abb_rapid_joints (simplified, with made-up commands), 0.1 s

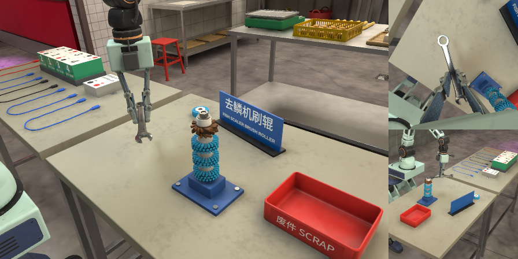R joints 9 5 7 121 -1 54 -56, 398 -18 145, 0 -1 -100, 82 -58 0, 17. Torso joints 272. Base. Camera 27 -593 468, 60 63 -49, 70 -72 -6
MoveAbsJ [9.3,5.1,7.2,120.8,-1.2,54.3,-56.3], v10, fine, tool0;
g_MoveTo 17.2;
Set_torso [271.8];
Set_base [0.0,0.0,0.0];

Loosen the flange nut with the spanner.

MoveAbsJ [7.4,6.2,8.8,128.0,-1.4,46.1,-56.5], v400, fine, tool0;
g_MoveTo 0.0;
Set_base [-0.1,0.0,0.0];
